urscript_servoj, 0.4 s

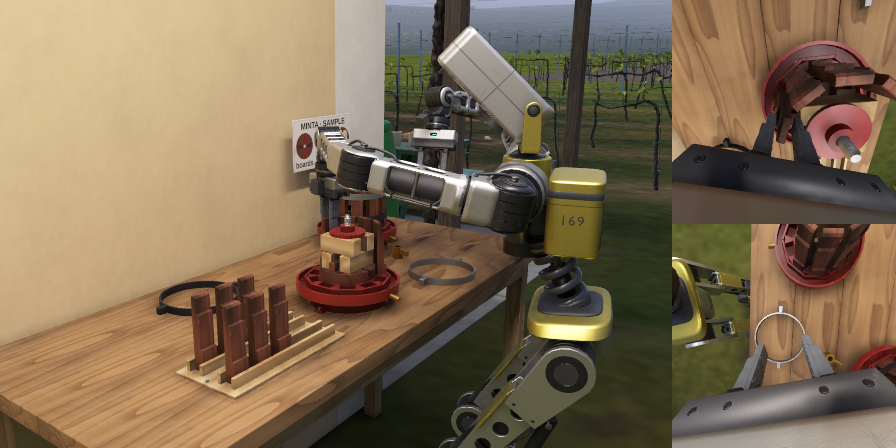R joints 138 68 -106 126 -50 87 150, 299 -195 272, 1 32 -95, 100 0 1, 48. L joints 101 9 -92 68 -79 94 116, 505 10 178, 0 0 -100, -83 55 0, 23. Torso joints 352. Base. Camera -100 1476 598, 36 -90 -26, -93 -37 -1
servoj([2.4055, 1.1881, -1.8525, 2.2038, -0.8714, 1.5098, 2.6156]) # right
rq_move(143) # right
servoj([1.7712, 0.1508, -1.6086, 1.1828, -1.3852, 1.6348, 2.0207]) # left
rq_move(202) # left
set_torso([0.352])
set_base([0.000, 0.000, 0.0000])

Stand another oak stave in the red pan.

servoj([1.7804, 0.1488, -1.6028, 1.1773, -1.3793, 1.6451, 2.0185]) # left
